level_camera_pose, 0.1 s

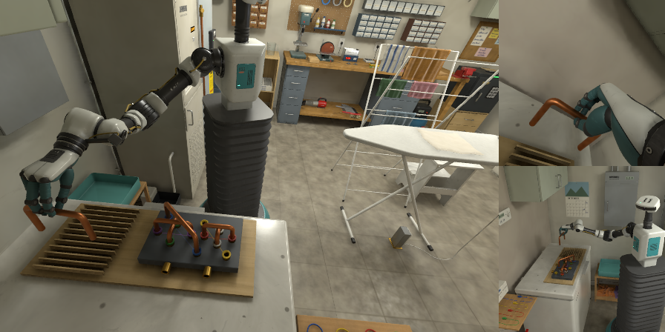R -421 439 361, -7 88 -46, -12 -47 -88, 9, tips 15 34 124, 24 58 126, 6 58 125, -10 42 57, -22 41 51. Base. Camera 695, 5 61 79, 100 -8 0
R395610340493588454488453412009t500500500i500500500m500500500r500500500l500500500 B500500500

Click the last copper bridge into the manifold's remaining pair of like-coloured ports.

R409610343487588455477453415000t503523491i498488495m499490495r500501499l501499501
